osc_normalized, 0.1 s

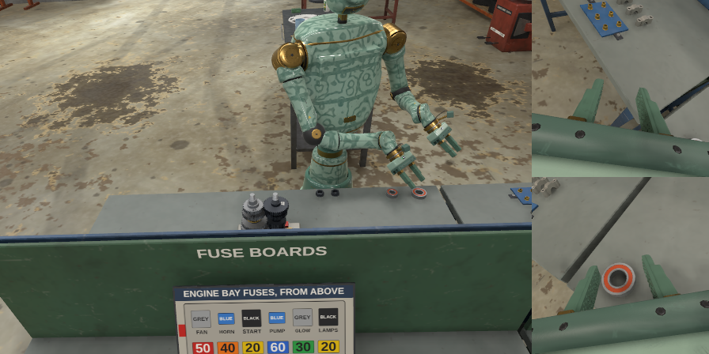R 471 119 68, 78 27 -57, 32 -95 -2, 56. L 430 333 127, 74 36 -57, 45 -89 2, 45. Base. Camera 1369 -845 1018, -75 27 -60, 38 92 -5

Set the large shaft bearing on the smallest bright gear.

[0.006, 0.031, -0.008, 0.005, -0.004, 0.013, -0.03, 0.000, 0.000, 0.000, 0.000, 0.000, 0.000, 0.19, 0.000, 0.000, 0.000]
